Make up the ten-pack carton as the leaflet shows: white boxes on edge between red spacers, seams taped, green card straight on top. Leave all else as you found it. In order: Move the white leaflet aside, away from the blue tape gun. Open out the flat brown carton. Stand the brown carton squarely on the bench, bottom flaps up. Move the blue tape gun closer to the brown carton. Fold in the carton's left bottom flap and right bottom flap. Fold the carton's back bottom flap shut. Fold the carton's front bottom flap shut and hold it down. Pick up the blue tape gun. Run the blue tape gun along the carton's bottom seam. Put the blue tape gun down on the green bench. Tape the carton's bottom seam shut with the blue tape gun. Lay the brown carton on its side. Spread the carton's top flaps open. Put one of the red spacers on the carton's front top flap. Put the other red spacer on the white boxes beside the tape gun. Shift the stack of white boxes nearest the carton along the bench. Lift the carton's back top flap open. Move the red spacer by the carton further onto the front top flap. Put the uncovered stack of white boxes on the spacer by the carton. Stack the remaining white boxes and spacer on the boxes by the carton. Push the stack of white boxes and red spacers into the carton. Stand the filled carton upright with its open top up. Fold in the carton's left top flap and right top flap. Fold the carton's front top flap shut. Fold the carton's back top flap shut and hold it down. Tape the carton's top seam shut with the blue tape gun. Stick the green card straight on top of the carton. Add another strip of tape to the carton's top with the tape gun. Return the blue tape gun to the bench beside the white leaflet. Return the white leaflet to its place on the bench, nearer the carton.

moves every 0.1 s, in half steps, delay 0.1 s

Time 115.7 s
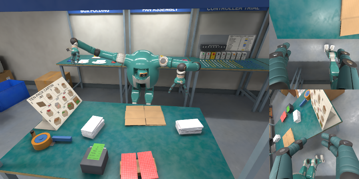C527 R354596595514575436422548539039t500471646i512528646m488528647e392593679 L594650527500600500402500519126t500575645i512426647m488426647e648607577

B493521485
B494518487
B495514490
B496511492
B497507495
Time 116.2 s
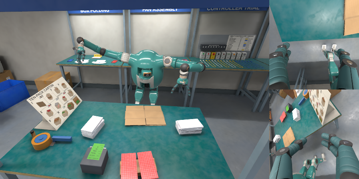C527 R362596605511575435424548543039t500471646i512528646m488528647e402593685 L598650524500600500403500524126t500575645i512426647m488426647e653607573

hold
hold
hold
hold
hold
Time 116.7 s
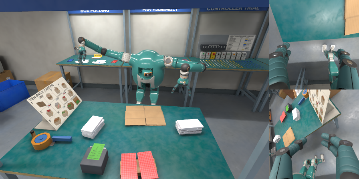C527 R363596607511576435424548544039t500471646i512528646m488528647e404593687 L599650524500600500403500525126t500575645i512426647m488426647e654607572

R541520476500484508500t500497500i500503500m500503500 L463512483500496500500t500497500i500504500m500504500e472510466
R579540452503468517500t500488500i500511500m500511500 L422522464500490500500t500488500i500512500m500512500e448520436
R591548441504462518500t500480500i500519500m500519500 L407526457500488500500t500488500i500512500m500512500e434518427
R594546441503462520500t500475500i500525500m500525500 L408526458500490500500t500490500i500511500m500511500e428520433
R594542444501462518500t500480500i500521500m500521500 L410520460499490499500t500493500i500511500m500511500e427512440
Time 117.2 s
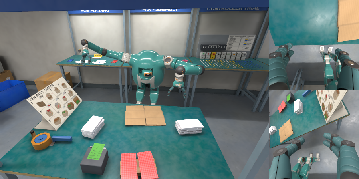C527 R377604598515578439413539529058t500461646i512537647m488537647e404595688 L585655518500600500402500519112t500565646i512436647m488436647e645611561

R592546445501462518500m500513499 L411526461499490499500t500494500i500511500m500511500e423510444
R594548444501462518500 L410526460500488500500t500494500i500511500m500511500
R594546444503462517500 L408524458499488501500t500494500i500510500m500510500
R594544444503464517500 L410526460499490501500t500493500i500504500m500504500
R594546444503462520500e481478449 L410526460500490500500t500492500i500504500m500504500
